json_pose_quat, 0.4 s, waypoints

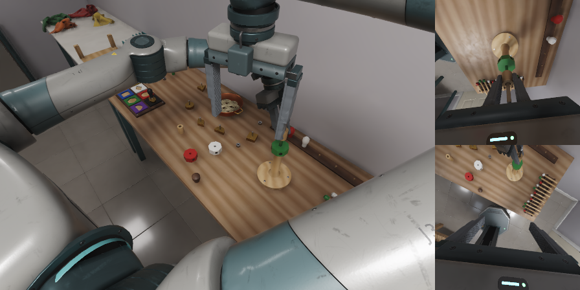R 428 -181 498, 0 0 -100, 0 -100 0, 128. L 685 -200 248, -11 -36 -93, 95 -30 0, 29. Base. Camera 113 -325 803, 56 39 -74, 52 -85 -5
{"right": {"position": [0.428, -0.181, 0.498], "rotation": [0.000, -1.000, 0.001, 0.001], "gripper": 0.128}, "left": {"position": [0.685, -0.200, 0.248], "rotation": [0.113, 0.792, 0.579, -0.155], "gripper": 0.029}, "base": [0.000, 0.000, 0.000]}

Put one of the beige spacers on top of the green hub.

{"right": {"rotation": [0.000, -1.000, 0.001, 0.000]}, "left": {"position": [0.685, -0.199, 0.209], "rotation": [0.113, 0.792, 0.579, -0.153], "gripper": 0.000}}
